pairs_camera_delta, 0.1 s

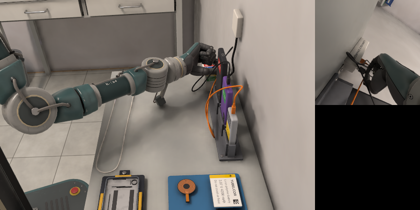R 188 -113 947, 99 12 2, 6 -65 75, 0, tips 17 38 107, 19 51 108, 6 45 63, -11 43 56, -22 42 51. Base. Camera 597, -6 -78 -63

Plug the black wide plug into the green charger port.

position x=+1 y=+2 z=+2 rotation rx=-0.2 ry=+0.0 rz=+0.1 thumb thumb_x=+2 thumb_y=+9 thumb_z=-5 index index_x=+2 index_y=-9 index_z=-6 middle middle_x=+0 middle_y=+1 middle_z=+0 ring ring_x=+0 ring_y=+0 ring_z=+0 little little_x=+0 little_y=-1 little_z=+1
